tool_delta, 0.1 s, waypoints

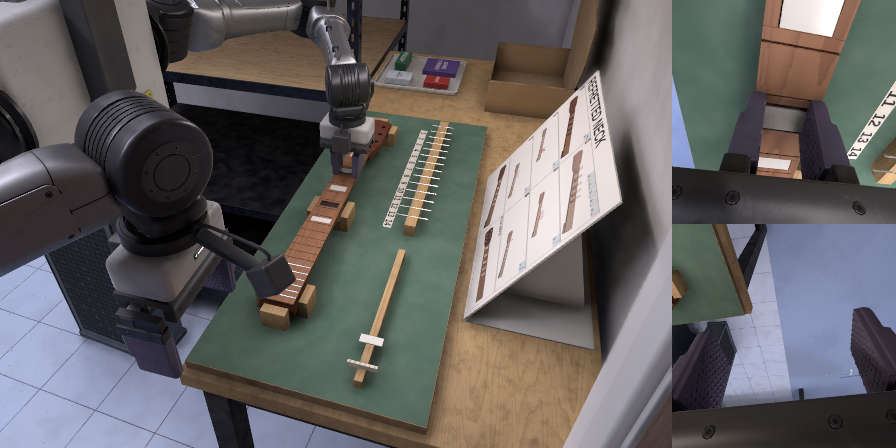R -139 364 325, 0 100 0, -29 0 -96, 94. L 16 562 894, 0 100 0, 95 0 -31, 29. Base. Camera 638, -1 62 78, 100 1 0

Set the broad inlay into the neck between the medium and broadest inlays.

R500499500 L504501501500500500494 B500500500
